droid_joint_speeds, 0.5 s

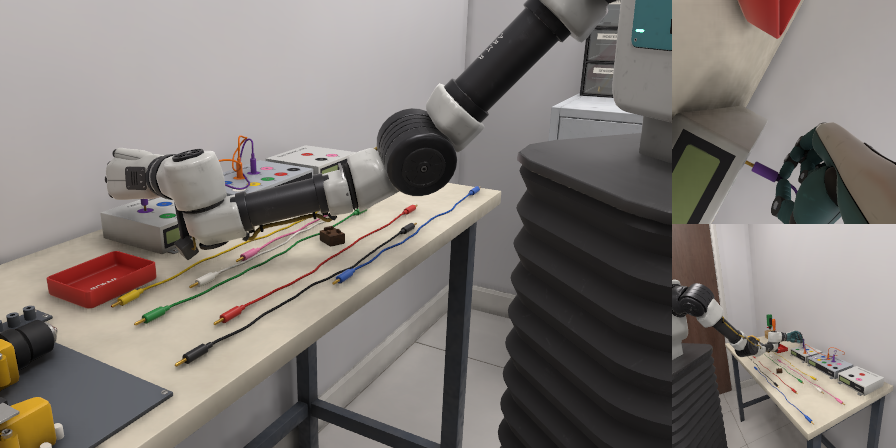R joints 33 17 45 -74 -49 16, 575 -559 95, -17 -97 -20, 99 -17 1, 0, tips 17 37 107, 19 52 109, 6 45 63, -10 43 57, -22 42 52. Torso joints 362. Base. Camera 575 546 390, -27 -90 -33, -96 29 -1

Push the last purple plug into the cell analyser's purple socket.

[0.00, 0.01, -0.04, -0.01, 0.02, 0.04, 1.00, 0.000, 0.002, 0.000, 0.000, -0.002, -0.001, 0.000, 0.000, 0.000, 0.001, 0.001, -0.002, 0.000, 0.000, 0.000, 0.000, 0.000, 0.000, 0.000]
